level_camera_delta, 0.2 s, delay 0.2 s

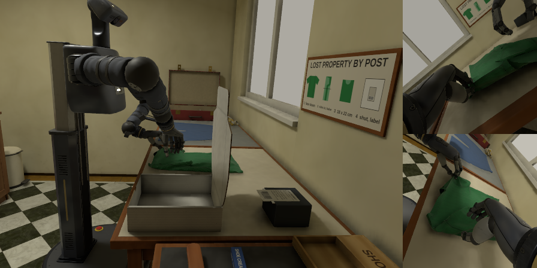R -125 360 1129, 2 100 2, 32 -3 95, 42, tips 15 18 124, 21 75 125, 4 75 125, -12 76 122, -28 78 109. L -186 413 1351, 58 81 -7, -80 59 9, 0, tips 16 -47 121, 22 -59 126, 4 -56 124, -12 -51 121, -28 -53 110. Base. Camera 442, 1 23 97, 100 -5 0

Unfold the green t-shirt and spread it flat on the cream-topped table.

R493503506498476501497t500503500i500498500m500498500r500500500l500499500 L500500500t502482491i498517493m500506497l500500500 B500500500
